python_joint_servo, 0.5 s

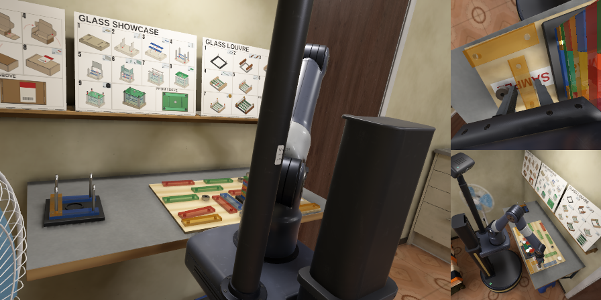R joints 51 45 92 1 43 -49, 340 -346 24, 1 0 -100, 5 100 0, 39. Torso joints 527. Base. Camera -428 488 463, 80 -54 -26, -52 -84 14
arm.servo_j([0.895, 0.777, 1.607, 0.010, 0.751, -0.854])
arm.gripper.move(0.039)
torso.move(0.527)
base.move(0.000, 0.000, 0.000)

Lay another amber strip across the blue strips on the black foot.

arm.servo_j([0.893, 0.774, 1.616, 0.004, 0.738, -0.848])
arm.gripper.move(0.020)
